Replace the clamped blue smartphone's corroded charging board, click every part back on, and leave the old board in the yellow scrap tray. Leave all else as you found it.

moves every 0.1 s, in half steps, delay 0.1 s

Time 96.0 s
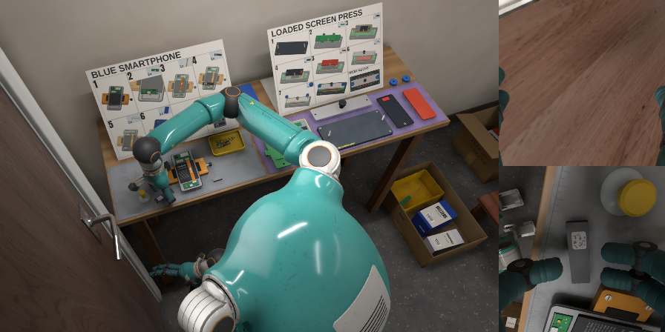C558 R436774397501600500436500577029t500476629i512523631m488522631e490727447 L439830342430571490566559454126t500575645i512426647m488426647e503807279

R500510500
R500508500
hold
hold
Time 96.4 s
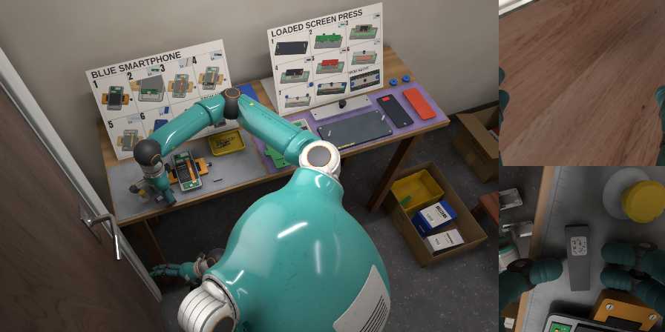C558 R436776397501600500436500577029t500476629i512523631m488522631e490729447 L439830342430571490566559454126t500575645i512426647m488426647e503807279

hold
Rt500506501i500494500m500495500
Rt500506501
Rt500505500m500495500
Rt500503500i500494500m500495500
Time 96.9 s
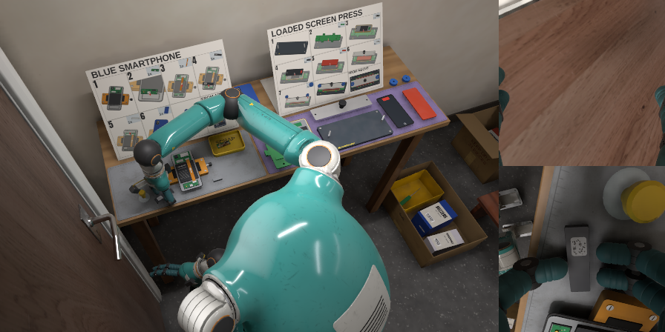C558 R436776397501600500436500577021t500481630i512518631m488518631e490729447 L439830342430570490566559454126t500575645i512426647m488426647e503807279

Ri500494500m500495500
Rt500502500i500494500m500495500
Rt500504500i500494500m500495500
Rt500499499i500499499m500495499
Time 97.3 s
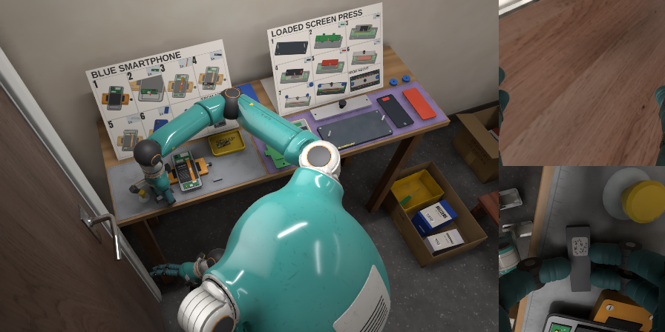C558 R436776397501600500436500577013t500483630i512513631m488513631e490729447 L439830342430570490566559454126t500575645i512426647m488426647e503807279

Rm500495500
Rt500502498i500498498m500499499
Rt500504499i500497499m500499499
Rt500505499i500496499
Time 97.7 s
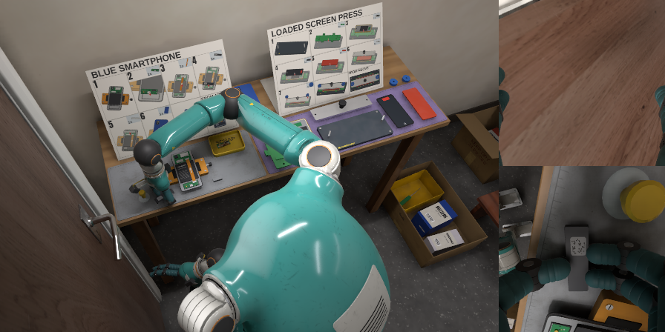C558 R436776397501600500436500577011t500483629i512512630m488510631e490729447 L439830342430571490566559454126t500575645i512426647m488426647e503807279

R500500500
R500496500m500498499
R500492500
R500488500t500503498
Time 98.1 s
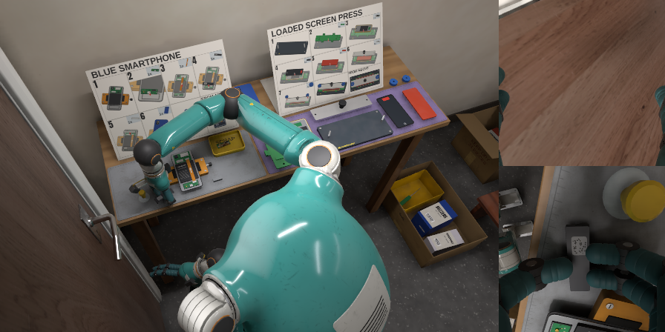C558 R436776397501600500436500577010t500484630i512511631m488511631e490728447 L439830342430571490566559454126t500575645i512426647m488426647e503807279

R500486500
R500482500
R500486500
hold
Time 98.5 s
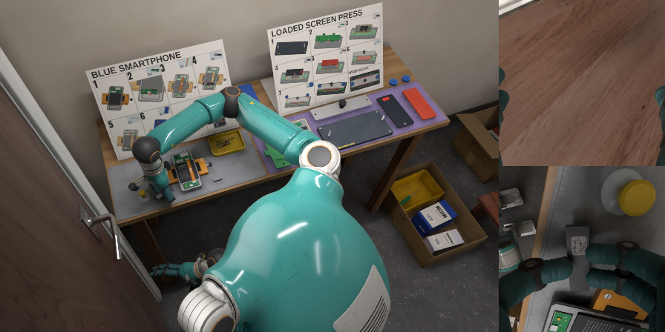C558 R436772397501600500436500577010t500484630i512511631m488511631e489727447 L439830342430570490566559454126t500575645i512426647m488426647e503807279

R500498500
hold
hold
R509488503500504500500
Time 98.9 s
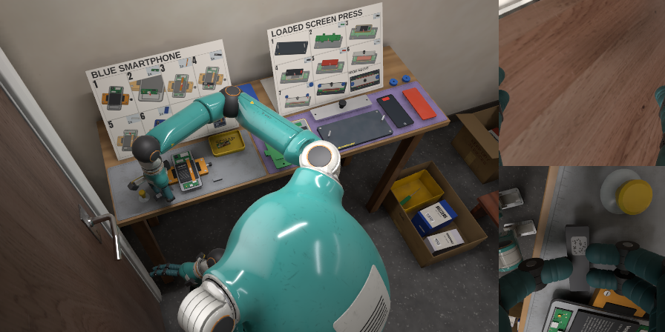C558 R436772397501600500436500577010t500484630i512511631m488511631e489726447 L439830342430571490566559454126t500575645i512426647m488426647e503807279

R522478510500508500500
R543480518500518500500
R561488527500528500500
R568496529500534500500
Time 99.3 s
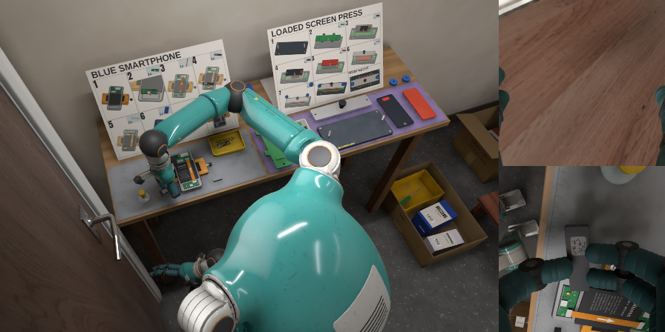C558 R443768400500600500444500583009t500484629i512511631m488511631e493725451 L439830342430571490566559454126t500575645i512426647m488426647e503807279

R567500527500534500500e553492542
R553504521499524498500
R534506515499512498500
R517506507
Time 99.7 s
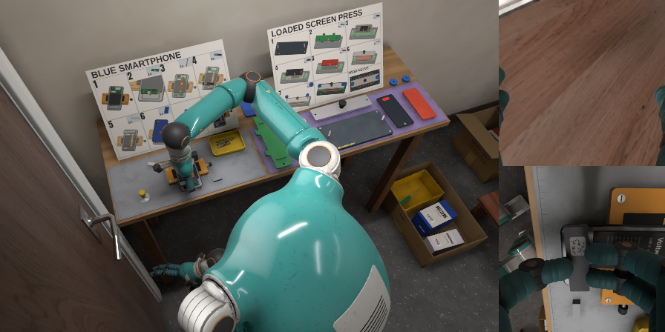C558 R455768405500600500462500592009t500484629i512510631m488510631e504724459 L439830342430570490566559454126t500575645i512426647m488426647e503807279

hold
hold
hold
R499508498500506500500
R499514498500510500500
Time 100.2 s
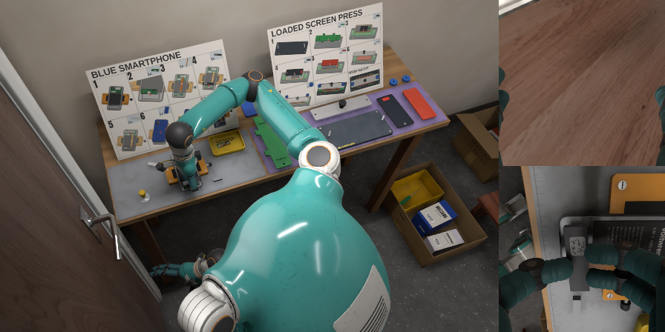C558 R457769406500600500463500593009t500484629i512510631m488510631e505724461 L439830342430570490566559454126t500575645i512426647m488426647e503807279

R499514498
R499510498
R500512500
R500514500
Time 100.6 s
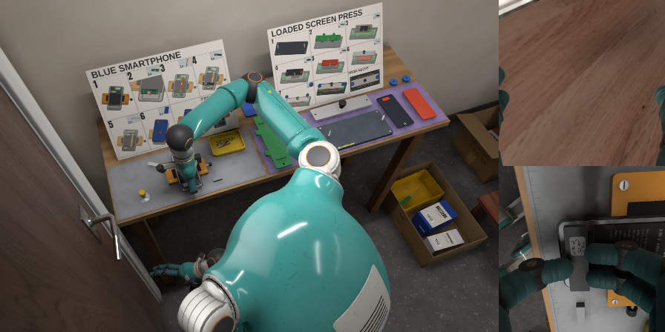C558 R457772405500600500467500594009t500485629i512510631m488510631e505726461 L439830342430570490566559454126t500575645i512426647m488426647e503807279

R500518500
R500522500
R500522500
R500520500
